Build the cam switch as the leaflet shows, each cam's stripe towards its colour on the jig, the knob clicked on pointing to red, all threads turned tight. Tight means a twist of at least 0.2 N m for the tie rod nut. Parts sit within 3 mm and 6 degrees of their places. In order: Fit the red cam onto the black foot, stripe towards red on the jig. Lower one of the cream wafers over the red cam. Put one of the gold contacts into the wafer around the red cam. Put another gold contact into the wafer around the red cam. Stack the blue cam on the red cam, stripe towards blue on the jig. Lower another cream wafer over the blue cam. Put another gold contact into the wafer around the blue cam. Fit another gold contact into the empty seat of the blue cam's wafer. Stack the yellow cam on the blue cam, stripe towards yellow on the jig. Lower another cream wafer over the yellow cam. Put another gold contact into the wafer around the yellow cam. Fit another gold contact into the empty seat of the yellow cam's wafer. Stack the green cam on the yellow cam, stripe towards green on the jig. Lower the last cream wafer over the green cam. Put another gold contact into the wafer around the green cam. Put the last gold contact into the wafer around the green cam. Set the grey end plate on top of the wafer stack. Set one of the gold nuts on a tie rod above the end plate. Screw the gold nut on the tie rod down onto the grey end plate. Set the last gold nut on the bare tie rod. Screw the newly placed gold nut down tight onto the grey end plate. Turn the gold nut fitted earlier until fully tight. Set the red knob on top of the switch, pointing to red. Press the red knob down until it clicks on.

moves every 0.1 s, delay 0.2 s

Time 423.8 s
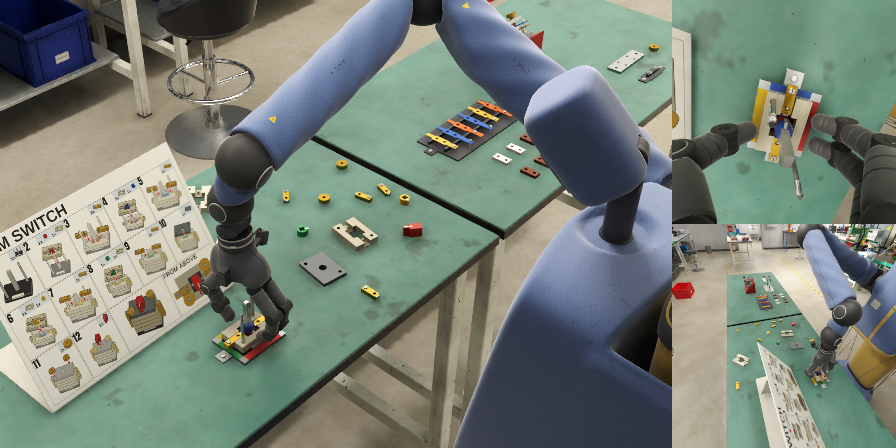C538 R459799559505600497585494448061t500457667i515541669m485541669e536670622

R500470502e509483496
R500480512500502499500e510489502
R501486522500504499500e513495509
R503489536500504500500e519497516
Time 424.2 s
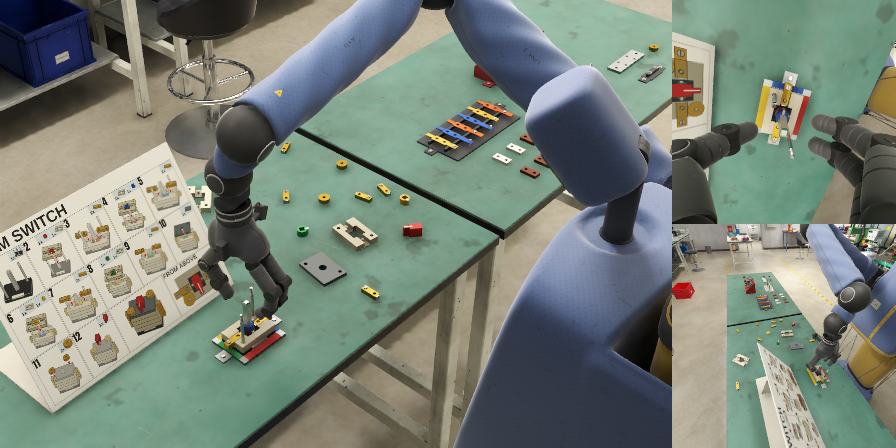C538 R460785560505600497585494448060t500458668i515541669m485541669e541662621

R504487547500503500500e525495519
R506487553500499501500e526493518
R506490555501493501500
R503497556501487502500
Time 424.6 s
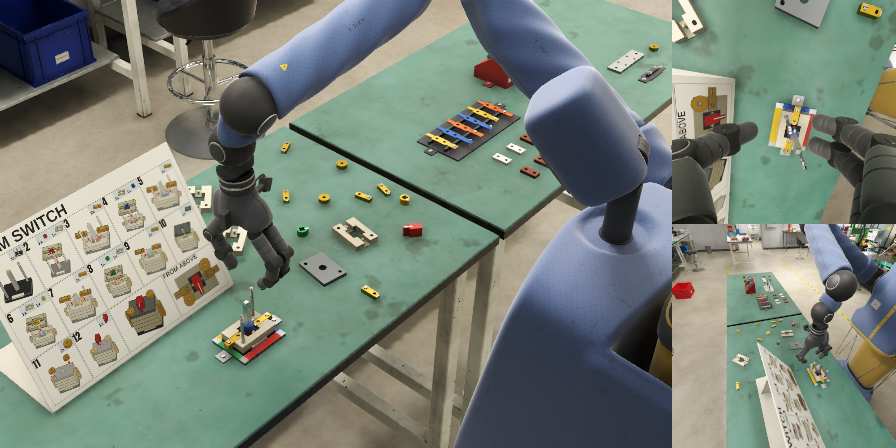C538 R461779575505600496582493443060t500458668i515541669m485541669e550659627

R498505556501483502500
R491515554501482502500
R483523553502482502500e494511504
R475533548502483502500e483518500
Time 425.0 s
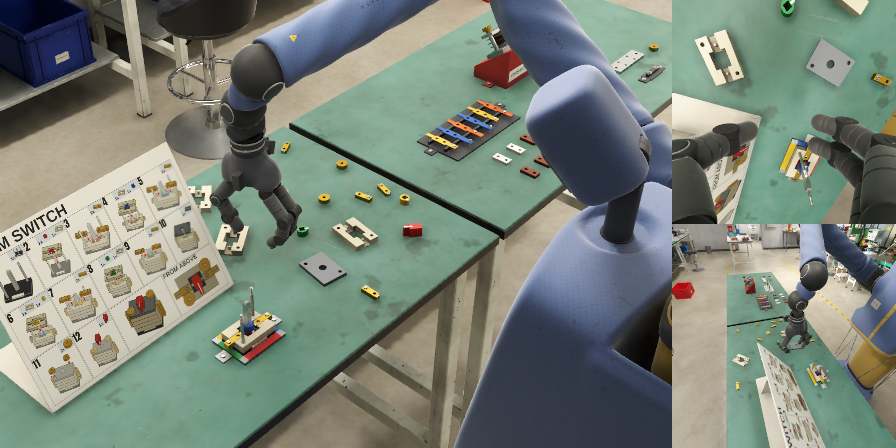C538 R462778599503600497591496458060t500458668i515541669m485541669e560658634

R471538541502486502500
R473537530502490502500
R479531520502493502500
R488521510502496502500
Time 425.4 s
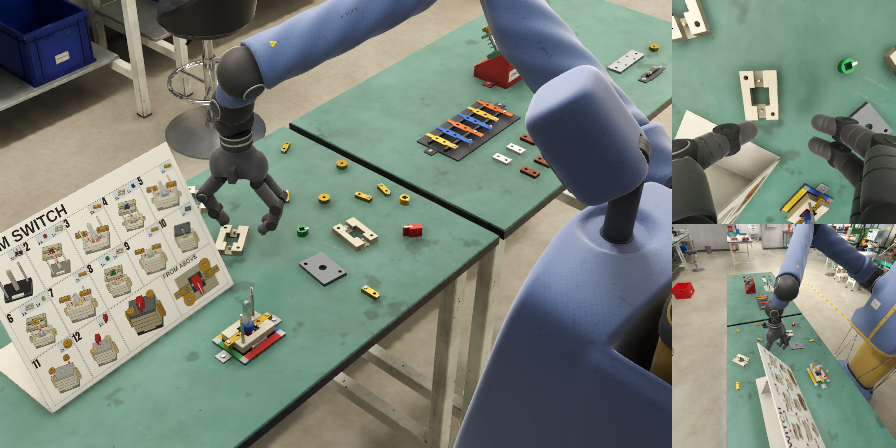C538 R453791621502600498598498482060t500458668i515541669m485541669e554665635

R495512502
R498504498
R499501498
hold
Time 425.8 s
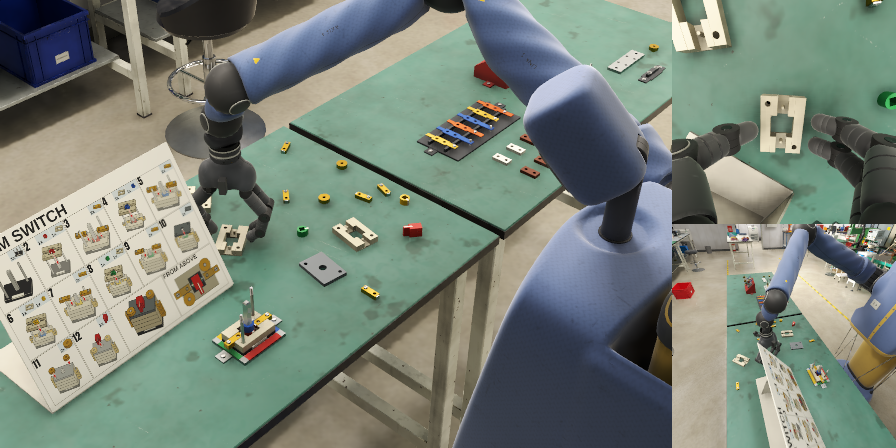C538 R447802628501600500599499488060t500458668i515541669m485541669e549672635

hold
hold
R500501498
R500504498
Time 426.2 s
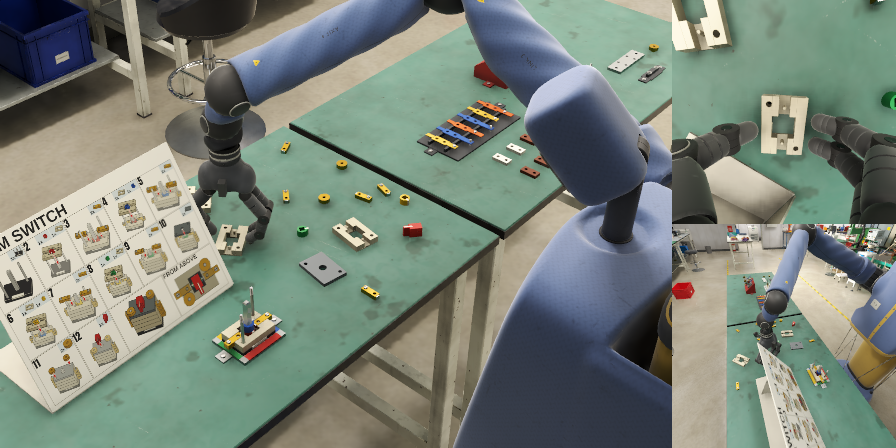C538 R446802628500600500599500488060t500458668i515541669m485541669e549672635

R500505498
R499504498
R499504499500501500500
R500504499
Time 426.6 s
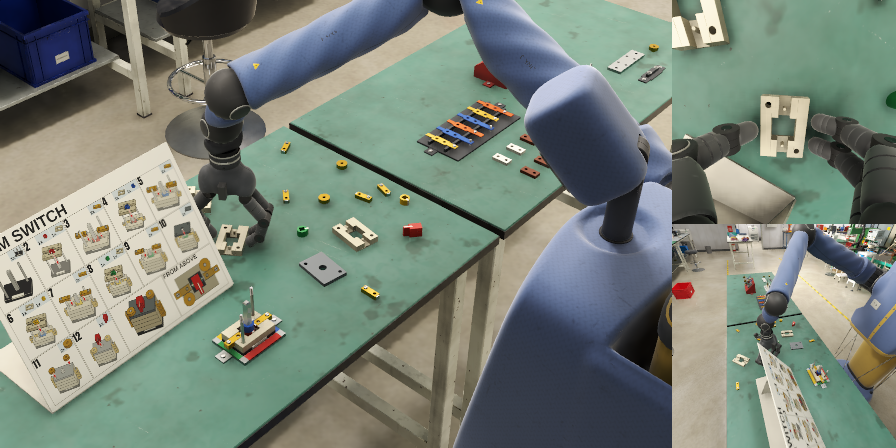C538 R446804627500600500599500488060t500458668i515541669m485541669e548673635

R500504499
R500503499
R501498499
hold
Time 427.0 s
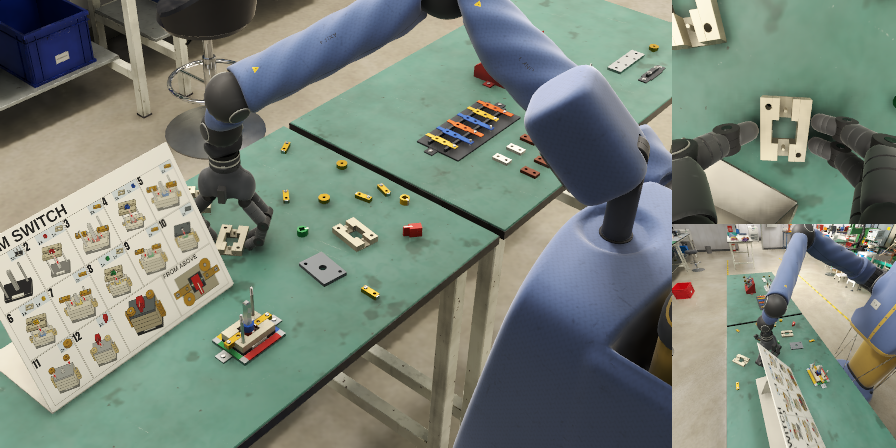C538 R446806627500600500599500487059t500459667i515541669m485541669e548675636

R500499499
hold
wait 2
R500502498t500502497i500495493m500495493
R500504498t500505493
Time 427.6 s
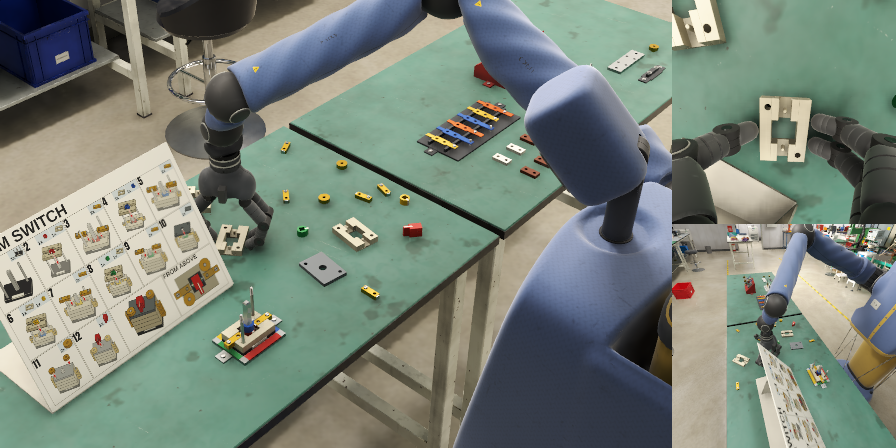C538 R446806627500600500599500487059t500458668i515541669m485540669e548675636

R500504499i500496492m500496492
R500502499t500502499i500501501m500501501
Rt500501505i500498502m500498502
Rt500504504i500495501m500495501
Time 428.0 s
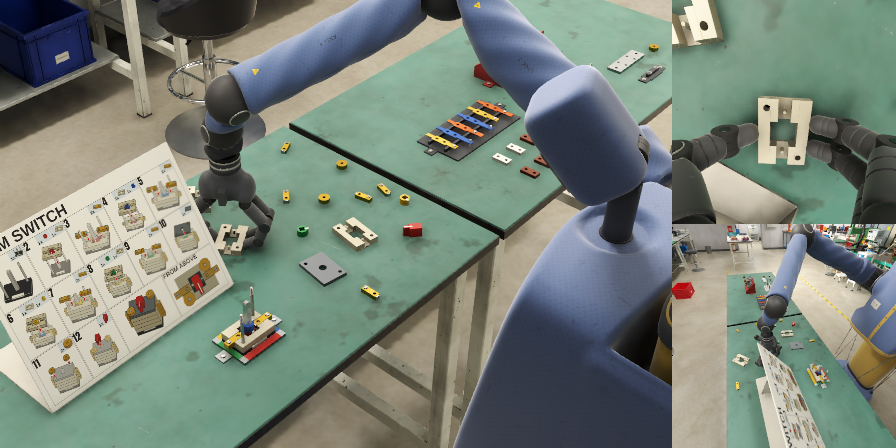C538 R446807627500600500599500487053t500461662i515537662m485537662e547675636

R501495498t500507502i500492499m500492499
R502490498i500494498m500494498
R504481496t500509496i500494496m500494496
R507472492500503500500t500510494
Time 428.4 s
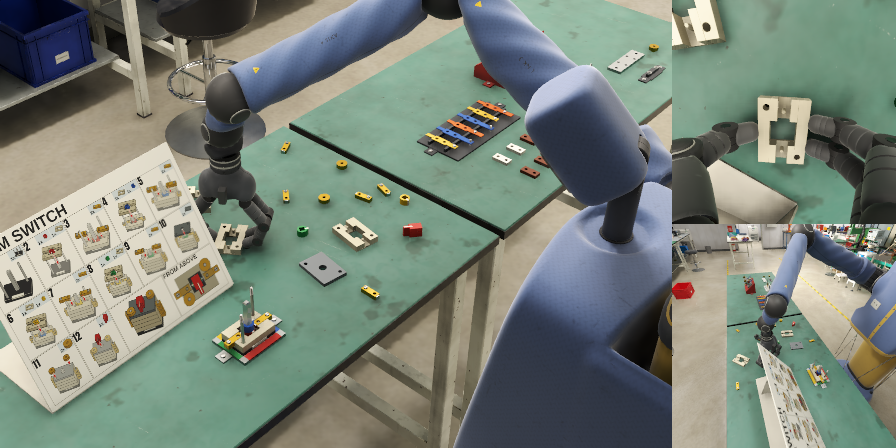C538 R446806627500600500599500487052t500461667i515535664m485535664e548675636

R516457481500508500500
R524447470500512500500t500509496e523470498
R526451457500518499500e520473497
R525464445500523499500e512485498
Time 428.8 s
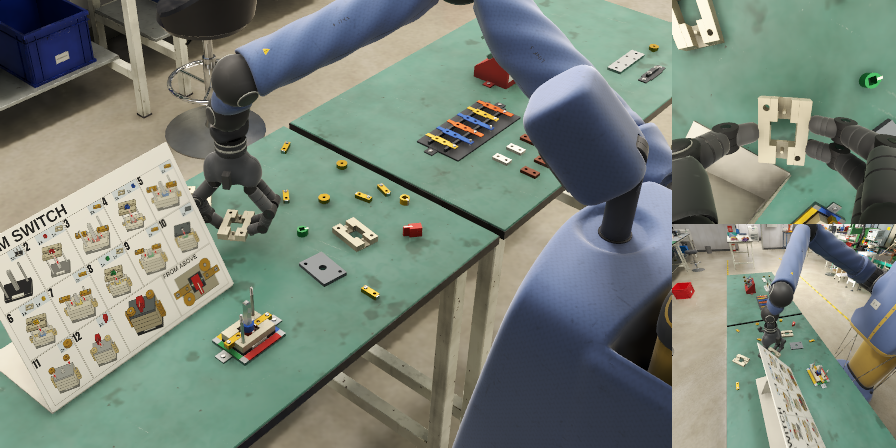C538 R451792622499600500598501480051t500462665i515535662m485535662e553668636

R518482439499526499500e500497498
R512495436499527499500e489504495
R505500436499524499500e480507491
R501500434499520499500e476507487
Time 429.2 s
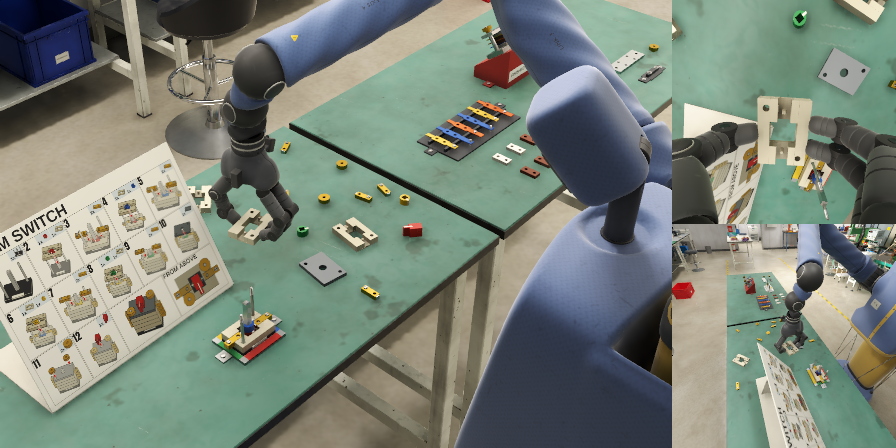C538 R460779599499600501585501448051t500461664i515535662m485535662e560659635

R499499435499512499500
R497499440
R496501451499498499500
R497503463499496500500
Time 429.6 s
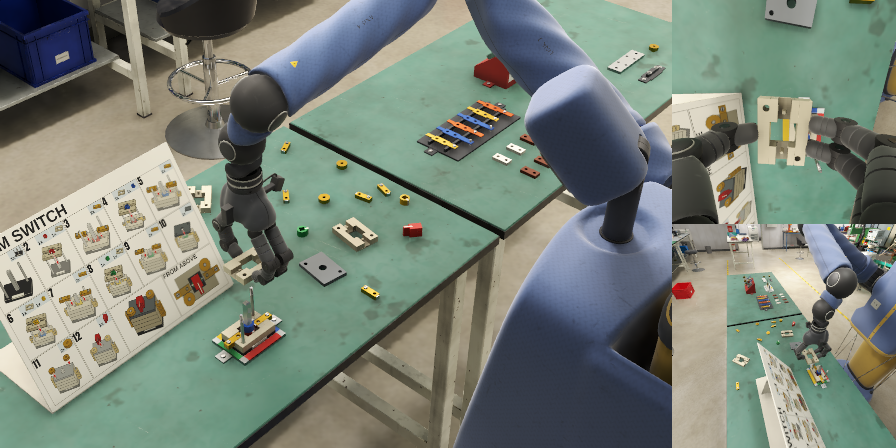C538 R461780572500600501570501429051t500461664i515535662m485535662e550661629

R498506479499497500500
R500508491499498500500
R500506497
hold
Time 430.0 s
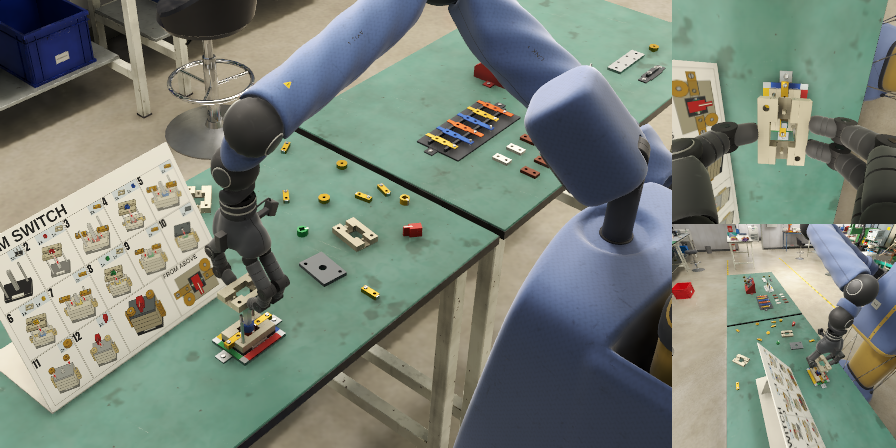C538 R459782559500600500573500431051t500461664i515535662m485535662e542662622

hold
hold
R501499498501500500500
R501501498502499501500
R500503498
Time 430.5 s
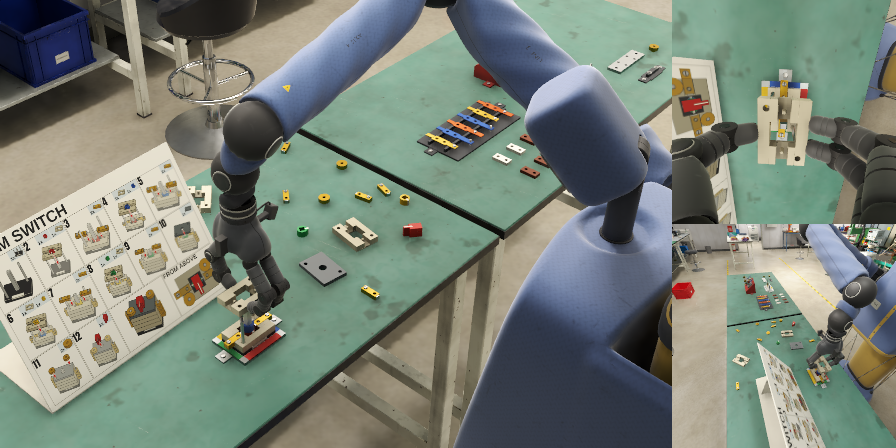C538 R459783559500600500573499432051t500461664i515535662m485535662e542663623

R500504499
R500504499e498501498
R500505499e497501497
R500504498e497504500
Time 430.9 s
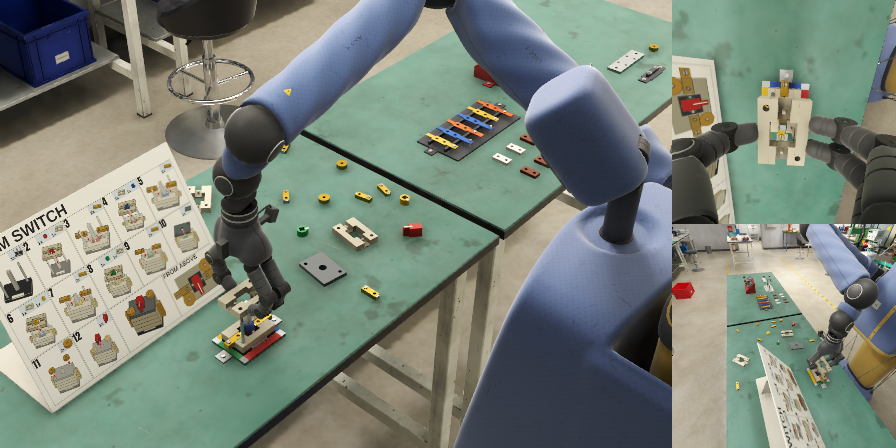C538 R459785559499600501574501432051t500461664i515535662m485535662e541664622

hold
hold
hold
R500503499
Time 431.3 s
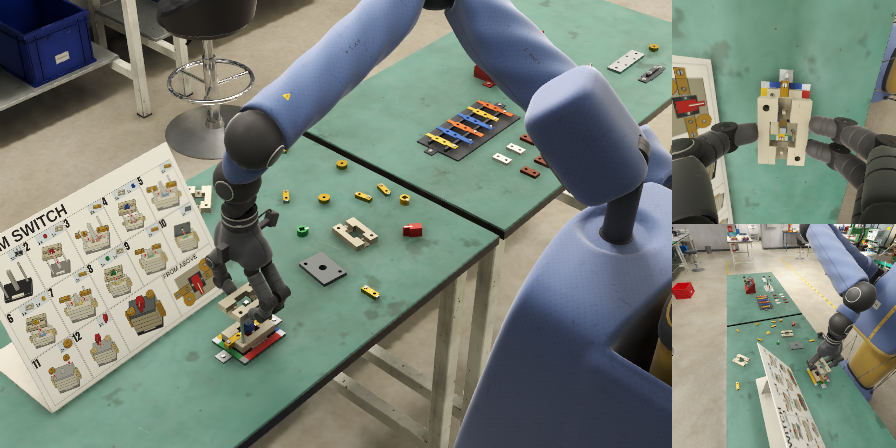C538 R459787559500600501574501432051t500461664i515535662m485535662e541664622

R500508499
R500515498
R500521498
R500524498t500509496i500495499m500495499
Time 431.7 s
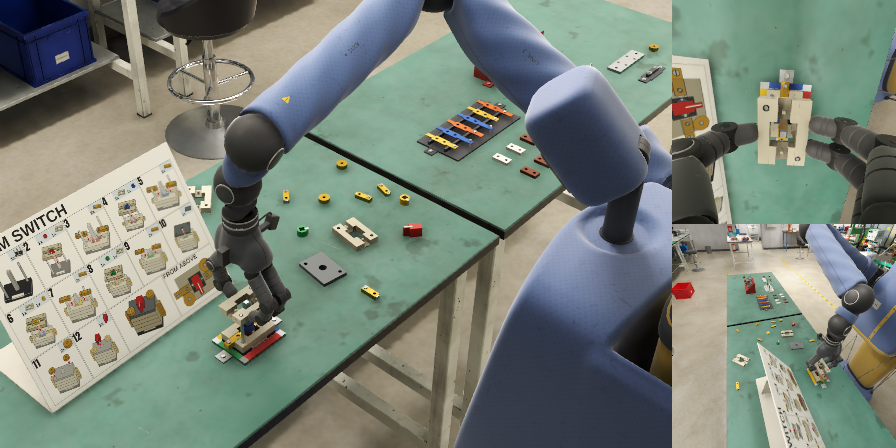C538 R459789559499600501574501432051t500461664i515535662m485535662e540665622

R501522499
R501517499
R500510499
R500504499
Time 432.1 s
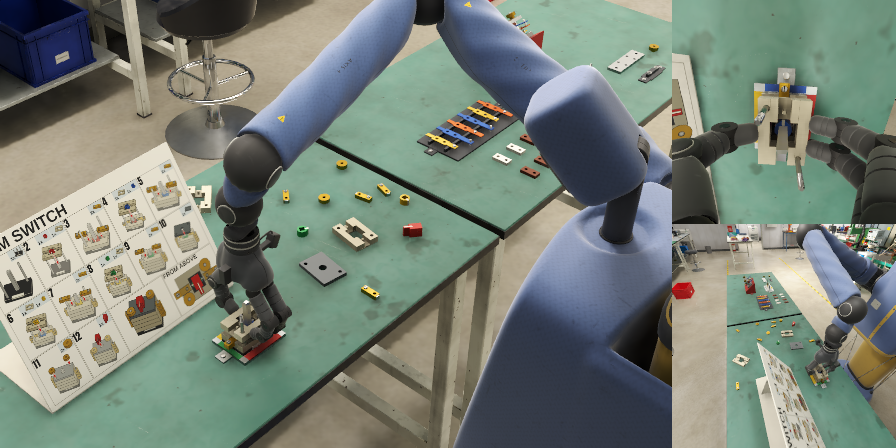C538 R460799559500600501574501432051t500462663i515535662m485535662e537671623

hold
hold
hold
Rt500505499i500497500m500497500
Rt500500501i500499500m500499500
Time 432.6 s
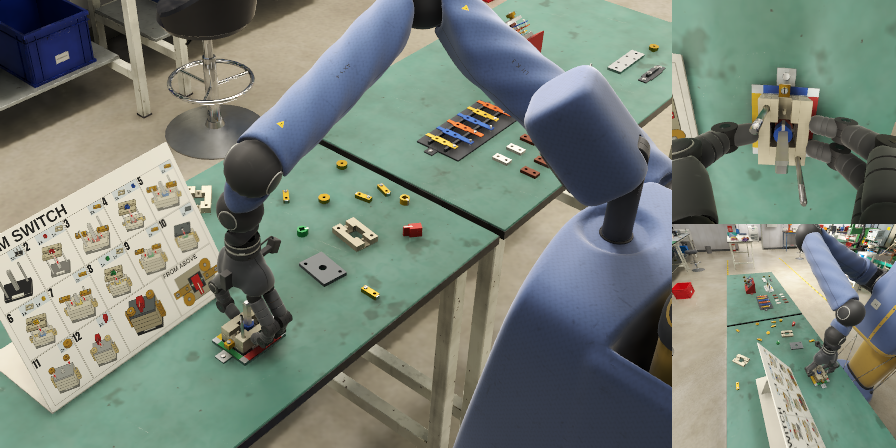C538 R460801559499600501574501432051t500462663i515536662m485536662e536673624

Rt500498502i500501502m500501502
Rt500498504i500503505m500503505
Rt500496506i500503507m500503507
Rt500495509i500504509m500506510
Rt500496506i500505508m500505508
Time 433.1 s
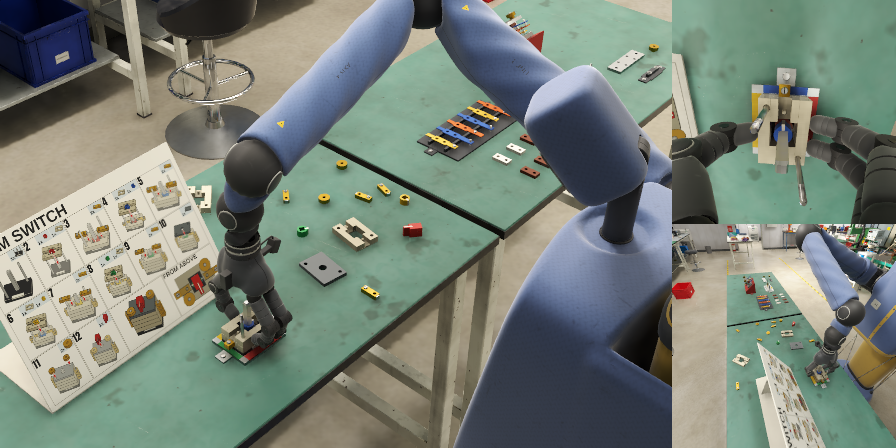C538 R460801559499600501574501432055t500460666i515538665m485538665e536673624

Ri500504505
hold
Rt500501499
Rt500500499
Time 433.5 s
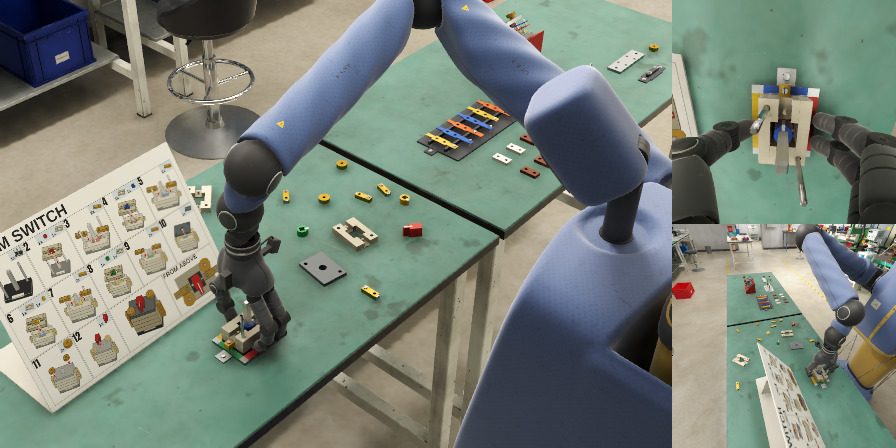C538 R460801559499600501574501432067t500454674i515544675m485544675e536673624

hold
R500498498t500499500
R500495498
R500493499
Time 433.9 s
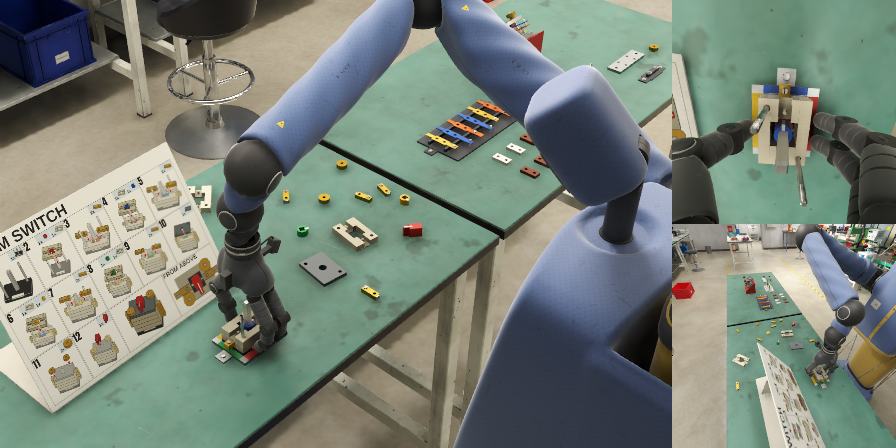C538 R460801559499600501574501432067t500455673i515545675m485544675e536673624

R500491499
R500491499e502493497
R500491499e501493496
R500492499e501497498
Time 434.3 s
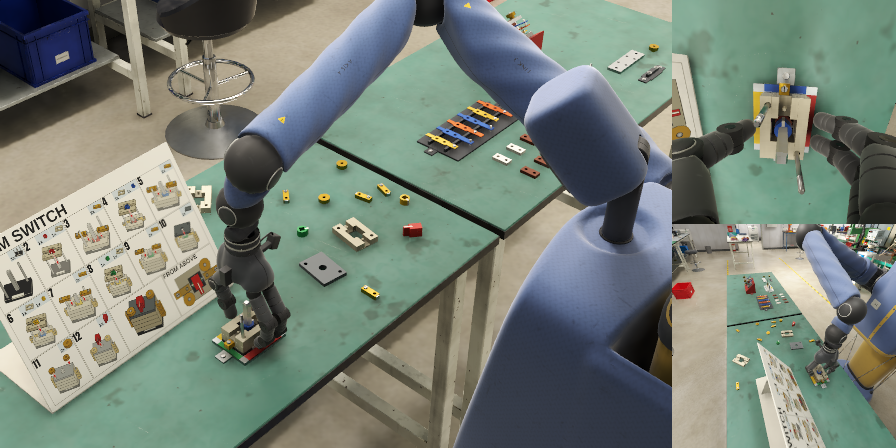C538 R460798559499600501574501432067t500454673i515545675m485544675e537672624

hold
hold
hold
hold
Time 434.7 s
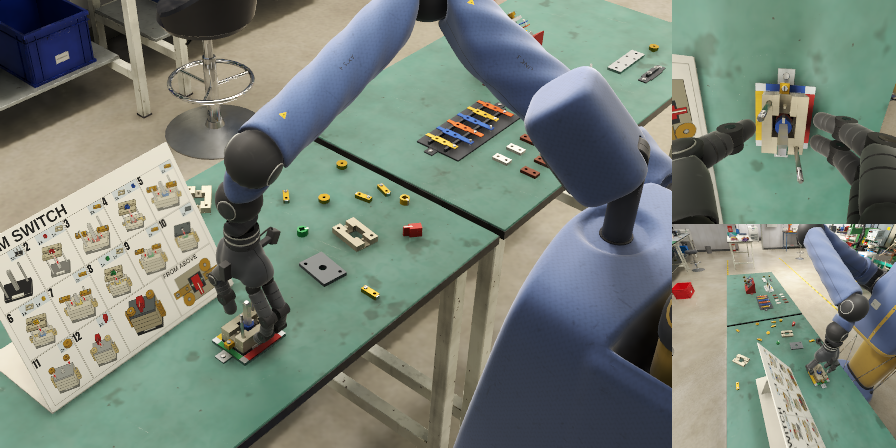C538 R459796559499600501574501432067t500454673i515545675m485544675e538670623

R500493498t500505493i500492487m500492487
R500487498t500511487i500488485m500488485
R501484500t500511486i500489487m500490487
R502482503501501500500t500508492i500490495m500490495
R507474512501505500500i500491499m500491499
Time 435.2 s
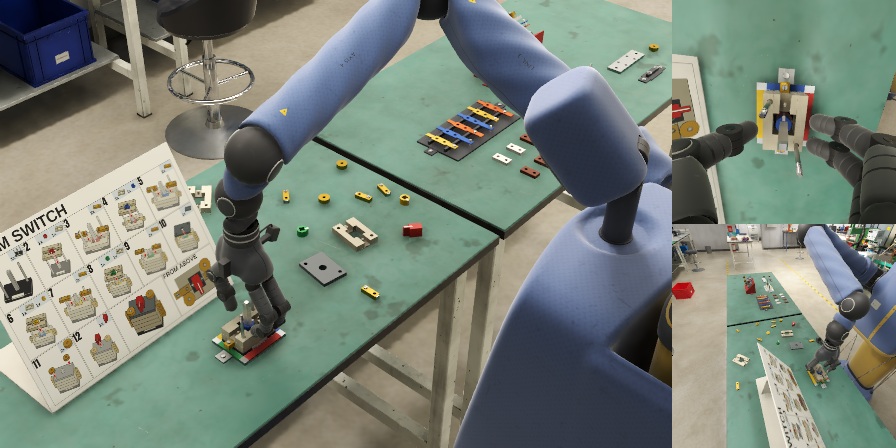C538 R459794559499600501574501432053t500460667i515536665m485536665e538668623

R512468522500509500500t500503499i500488500m500488500
R519473535500513500500t500504500i500495500m500495500e534489523
R525484545500517499500t500505500i500495500m500495500e537495529
R528493551500522499500t500507500e539503533
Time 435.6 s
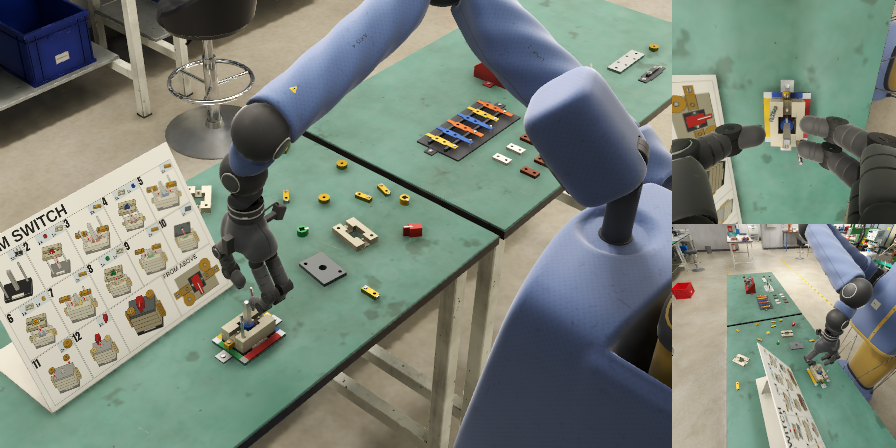C538 R462783564499600502569502427033t500468658i515524660m485524660e546663626

R528498553500526499500t500505500e541507534
R529500553500529500500t500504500e543496524
R528499553500531500500t500504500e543491519
R529497552501532499500t500501499i500498499m500498499e542499522
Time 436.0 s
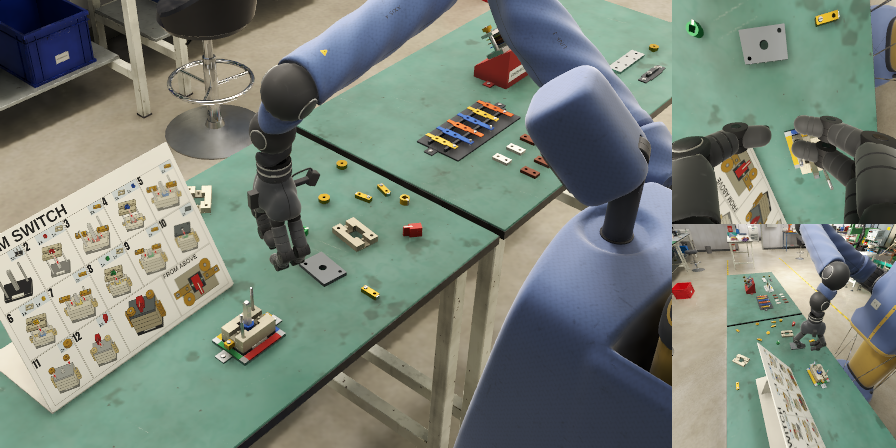C538 R474780586500600501543501410022t500475659i515520660m485520660e564662639

R529499552501533499500t500502500i500499500m500499500e540510525
R528500554500534500500e542513525
R528499553500534500500i500501500m500501500e542509520
R529498553501535500500e540496510
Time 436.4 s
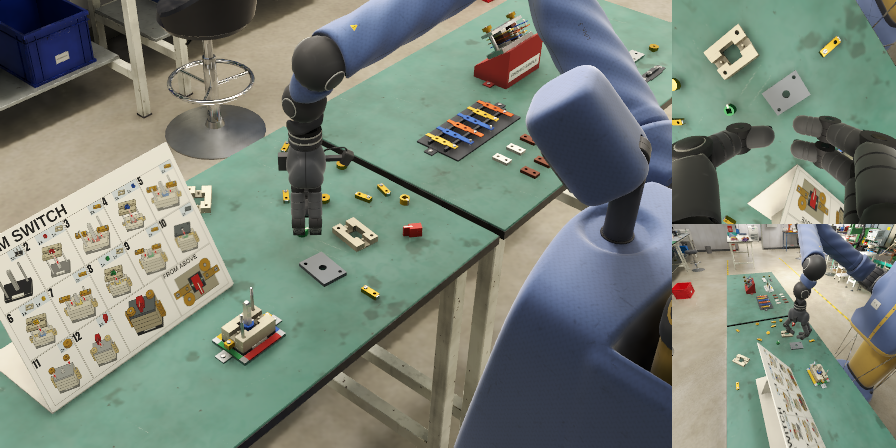C538 R487779609500600501495501400018t500478658i515518660m485518660e583662649

R529499552501535499500e538497509
R528499552500535500500e538507513
R528503553500535500500e537516516
R529511555501534500500e534521516
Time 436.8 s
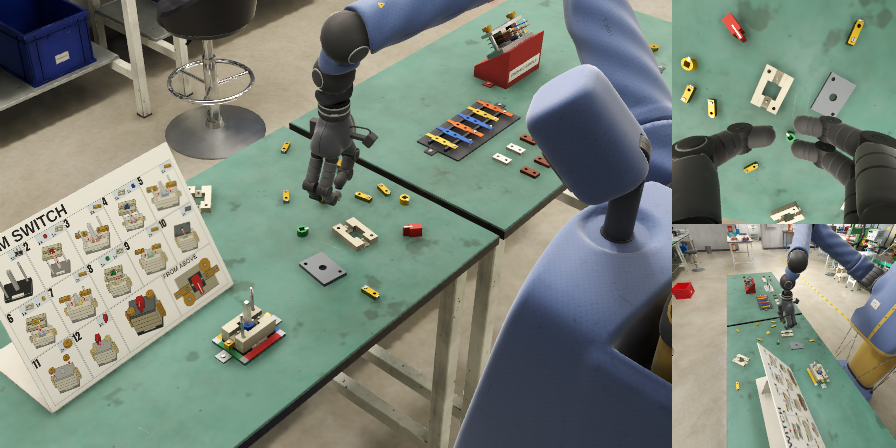C538 R500779633500600500446501416018t500479659i515519660m485519660e602662655

R529520553501532499500e529524516
R528530552500529499500e527529517
R526537548501526500500e524531516
R522538540501521500500e518531514
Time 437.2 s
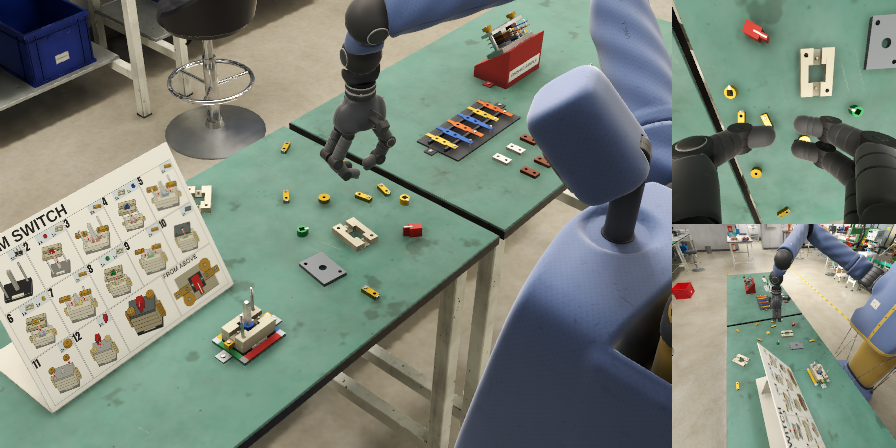C538 R512785656500600499412500453018t500479659i515519660m485519660e617670662

R517533529501515500500e512524510
R510524515501508500500e505518507
R503513506501503500500e501511504
R500505500
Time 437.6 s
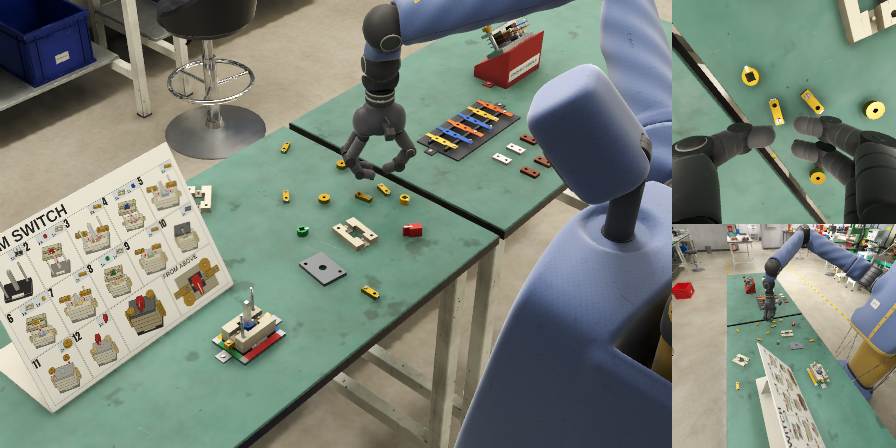C538 R522801675500600498401500484018t500479659i515519660m485519660e626682667

R500500499501500500500
hold
hold
R500499498
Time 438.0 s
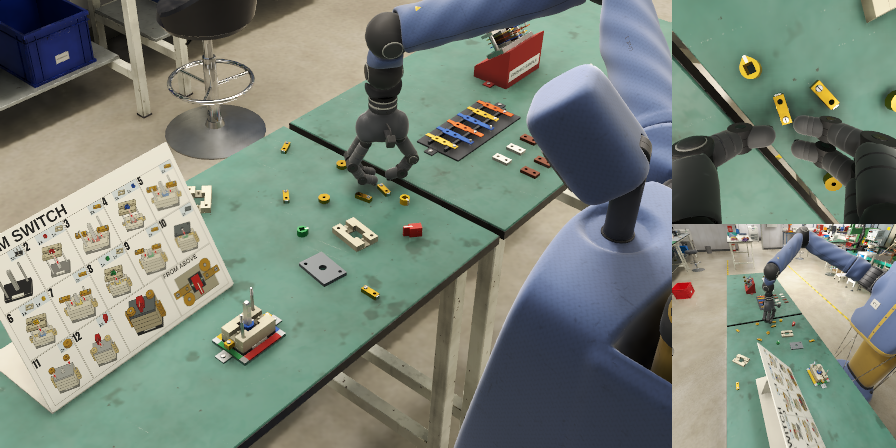C538 R523805676500600499401500487018t500479659i515519660m485519660e626684668

R499501498
R498503498
R498504498501501501500
R499504497
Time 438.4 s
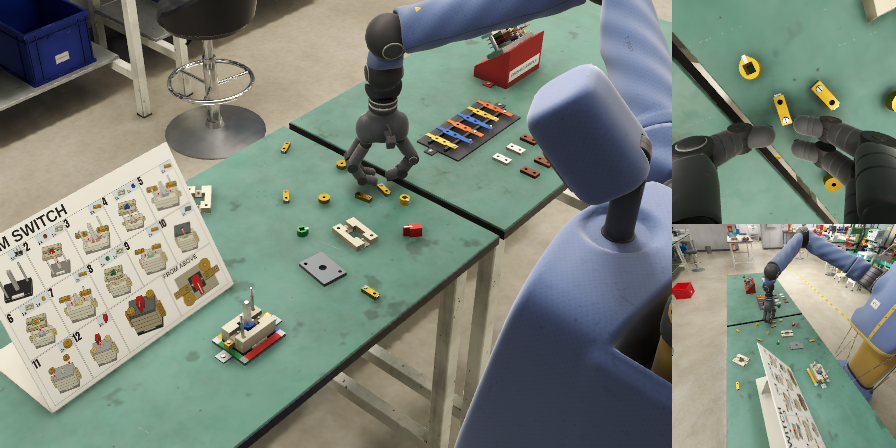C538 R523805676500600499401500487018t500479659i515519660m485519660e626684668

R500504497
R500504498
R500503499
R500503499
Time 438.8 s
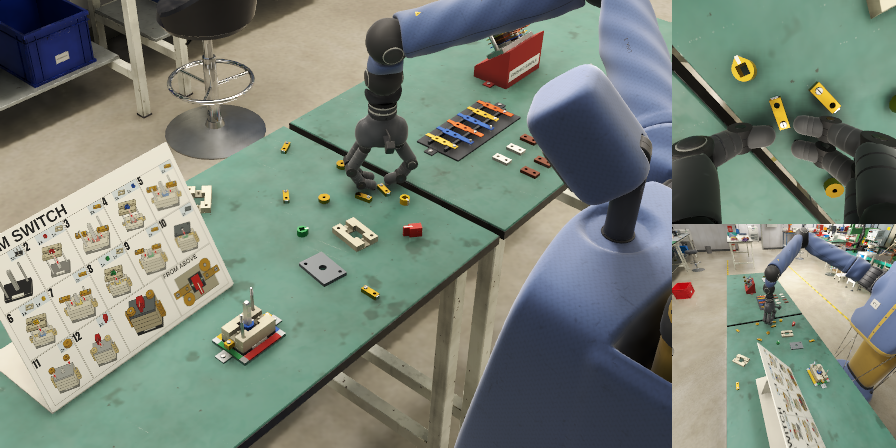C538 R523808676500600500401500488018t500479659i515519660m485519660e626686669

R500502499
R500498499
hold
hold
hold
